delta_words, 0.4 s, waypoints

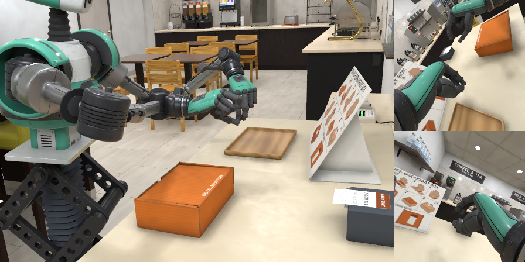R 99 292 1106, 79 61 -4, 57 -77 -30, 22, tips 15 29 124, 24 66 126, 6 65 126, -10 42 64, -21 40 58. L 119 342 1290, 5 98 -17, -23 18 96, 0, tips 15 -42 124, 24 -50 125, 5 -50 125, -10 -41 60, -22 -41 54. Base. Camera 495, -2 28 96, 100 5 0

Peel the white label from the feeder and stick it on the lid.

R right 41 down 28 near 107 tipnear 6 cw 9 tipleft 5 open 1t500499500i500501500m500501500r500499502l500499501 L right 0t500497499i499501499m500501499r500500500l501500500 B500500500
